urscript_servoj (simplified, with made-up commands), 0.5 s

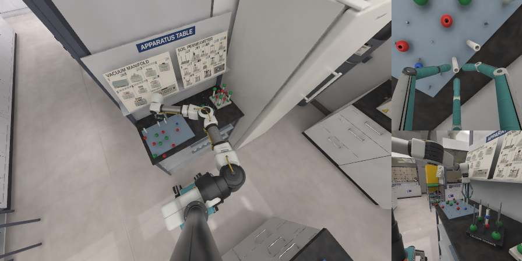R joints 79 17 -89 70 75 -80 39, 721 -56 98, 12 1 -99, 96 26 12, 29, tips 0 -21 200, 18 10 200, -18 11 199. Torso joints 456. Base. Camera 37 -33 1110, 39 -20 -90, -45 -89 0
servoj([1.3841, 0.2909, -1.5581, 1.2157, 1.3153, -1.3892, 0.6798])
rq_move(213)
set_thumb([0.000, -0.021, 0.200])
set_index([0.018, 0.010, 0.200])
set_middle([-0.018, 0.011, 0.199])
set_torso([0.456])
set_base([0.000, 0.000, 0.0000])

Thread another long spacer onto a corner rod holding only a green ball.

servoj([1.3359, 0.2745, -1.5691, 1.1780, 1.2825, -1.3439, 0.6697])
set_thumb([0.000, -0.020, 0.200])
set_index([0.018, 0.011, 0.199])
set_base([0.000, 0.000, -0.0002])
